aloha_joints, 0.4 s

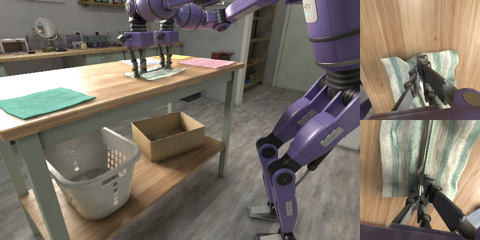R joints 67 50 -37 90 63 -98 160, 609 -194 871, 0 0 -100, 88 -47 0, 2. L joints 98 24 -68 49 -103 83 106, 700 -26 871, 0 -1 -100, 88 -47 0, 2. Torso joints 458. Camera 471 881 1063, 6 -91 -41, -100 -7 1
[1.706, 0.423, -1.183, 0.855, -1.799, 1.456, 1.855, 0.01, 1.174, 0.877, -0.649, 1.570, 1.099, -1.711, 2.800, 0.02, 0.458]

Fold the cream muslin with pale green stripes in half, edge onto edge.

[1.704, 0.440, -1.182, 0.885, -1.804, 1.453, 1.867, 0.04, 1.180, 0.879, -0.653, 1.584, 1.089, -1.728, 2.821, 0.04, 0.458]
